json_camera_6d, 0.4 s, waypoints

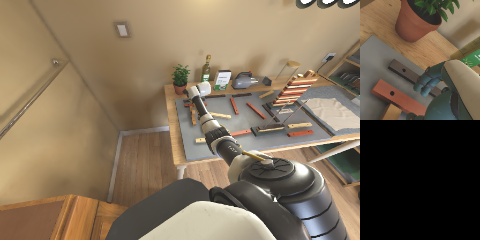R 104 -131 889, -1 63 78, -10 -77 62, 35, tips 15 22 124, 24 72 125, 6 71 125, -10 40 66, -22 39 60. Base. Head -29 49. Camera 666, 2 -63 -78
{"arm": {"position": [0.104, -0.131, 0.889], "rotation": [-0.995, 0.076, -0.072, -0.104, -0.774, 0.624], "gripper": 0.035, "thumb": [0.015, 0.022, 0.124], "index": [0.024, 0.072, 0.125], "middle": [0.006, 0.071, 0.125], "ring": [-0.010, 0.040, 0.066], "little": [-0.022, 0.039, 0.060]}, "base": [0.000, 0.000, 0.000], "head": [-0.498, 0.850]}

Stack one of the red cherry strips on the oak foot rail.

{"arm": {"position": [0.104, -0.118, 0.905], "rotation": [-0.994, 0.081, -0.078, -0.112, -0.771, 0.626], "gripper": 0.021, "thumb": [0.015, 0.030, 0.124], "index": [0.024, 0.065, 0.125], "middle": [0.006, 0.065, 0.125], "ring": [-0.010, 0.041, 0.066], "little": [-0.021, 0.039, 0.060]}, "base": [0.000, 0.000, 0.000], "head": [-0.498, 0.849]}
